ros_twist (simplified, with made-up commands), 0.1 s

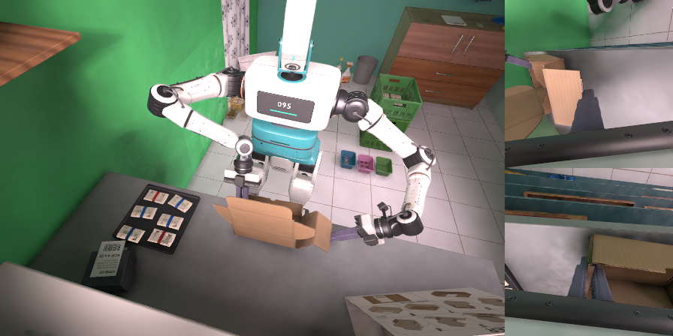R 423 -65 36, 45 11 -89, -3 99 11, 9. L 427 265 34, 14 -77 -62, -11 61 -78, 0. Base. Camera 906 124 878, -63 -20 -75, -32 95 2

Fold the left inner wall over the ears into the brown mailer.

right_twist: {linear: {x: 0.002, y: 0.010, z: -0.002}, angular: {x: -0.19, y: -0.04, z: -0.01}}
right_gripper: {position: 0.006}
left_twist: {linear: {x: -0.005, y: -0.003, z: 0.000}, angular: {x: 0.00, y: 0.00, z: 0.00}}
left_gripper: {position: 0.000}
cmd_vel: {linear: {x: 0.000, y: 0.000}, angular: {z: 0.00}}
